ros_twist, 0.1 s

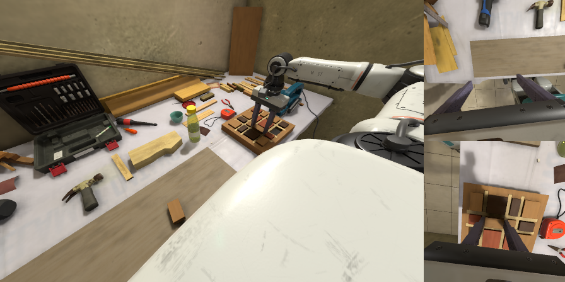R 304 -564 55, 2 0 -100, 99 -10 2, 54. L 329 331 225, 1 0 -100, 0 -100 0, 128. Base. Camera 124 -58 463, 48 -51 -71, -73 -68 0

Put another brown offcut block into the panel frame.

right_twist: {linear: {x: 0.005, y: 0.001, z: 0.000}, angular: {x: 0.00, y: 0.00, z: 0.00}}
right_gripper: {position: 0.069}
left_twist: {linear: {x: 0.000, y: 0.000, z: 0.000}, angular: {x: 0.00, y: 0.00, z: 0.00}}
left_gripper: {position: 0.128}
cmd_vel: {linear: {x: 0.000, y: 0.000}, angular: {z: 0.00}}
